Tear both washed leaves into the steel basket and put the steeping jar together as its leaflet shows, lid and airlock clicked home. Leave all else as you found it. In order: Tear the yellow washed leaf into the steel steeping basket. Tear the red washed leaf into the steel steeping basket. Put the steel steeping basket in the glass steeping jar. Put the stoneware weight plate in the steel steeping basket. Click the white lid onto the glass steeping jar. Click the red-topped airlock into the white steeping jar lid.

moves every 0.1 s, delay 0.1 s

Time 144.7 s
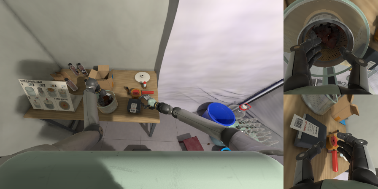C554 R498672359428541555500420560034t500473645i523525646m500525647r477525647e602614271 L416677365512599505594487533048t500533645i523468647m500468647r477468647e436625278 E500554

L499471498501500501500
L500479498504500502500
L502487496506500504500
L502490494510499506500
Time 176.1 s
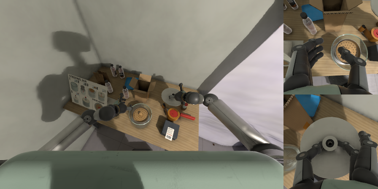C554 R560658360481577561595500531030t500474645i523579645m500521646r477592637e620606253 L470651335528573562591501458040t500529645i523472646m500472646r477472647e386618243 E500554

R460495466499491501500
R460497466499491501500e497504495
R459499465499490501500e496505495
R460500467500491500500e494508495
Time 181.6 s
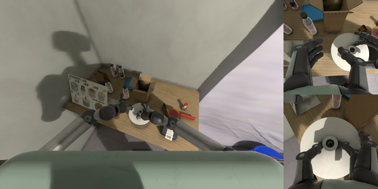C554 R496671331458575551575498566030t500474644i523579645m500522646r477592637e596625253 L471651335528573562591501458040t500529645i523472646m500472646r477472647e387618243 E500554

hold
hold
R500502500 L494497501500499500500
R500505499 L488493503500497500500
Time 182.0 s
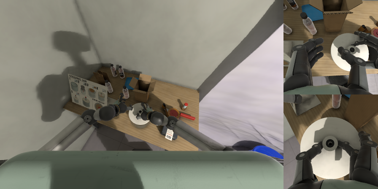C554 R496671331458575551575498566030t500474644i523579645m500522646r477592637e596625253 L470650336528573563591501459040t500529645i523472646m500472646r477472647e386618243 E500554

R500508499 L478488506501495499500
R500510499 L470484509502494499500
R500510499 L466482510502493499500e482485501
L468482510502493499500e482484502
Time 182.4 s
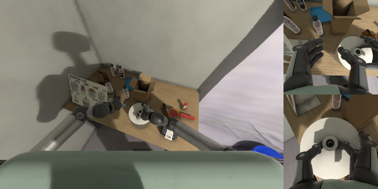C554 R496672331457574552575497566030t500474644i523579645m500522646r477593637e596625253 L456643340522571567595500468040t500529645i523472646m500472646r477472647e381613244 E500554

R500506499 L475486509502495499500
R501503499t500521492i500499500m500468485r500495503 L484491506501497499500
R500502499t500507498m500488497r500498501 L492495502
Rt500499500i500501500m500500501r500501500
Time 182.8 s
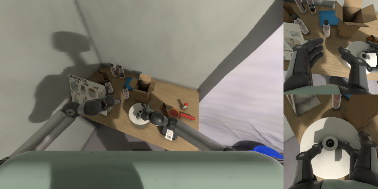C554 R496671331458575551575497566031t500473644i523578645m500522647r477593636e596625252 L450640342520570569596500472040t500529645i523472646m500472646r477472647e377609243 E500554

Ri500501500m500501500r500501500 L501499499
Rr500499500
Rt500499500m500500499r500500499
Rt500497500m500502499r500499500
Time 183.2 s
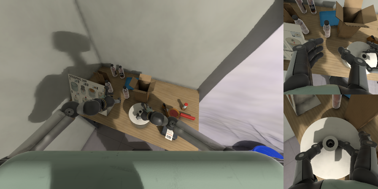C554 R496671331457575551575498566035t500472644i523579645m500525647r477594635e596625252 L450640342520570569596500472040t500529645i523472646m500472646r477472647e377609243 E500554

Rt500492500i500508496m500508499r500501500
Rt500487501i500513492m500513500r500504497
R501501498t500486501i500517489m500509501r500506496
Rt500486501i500515489r500506495
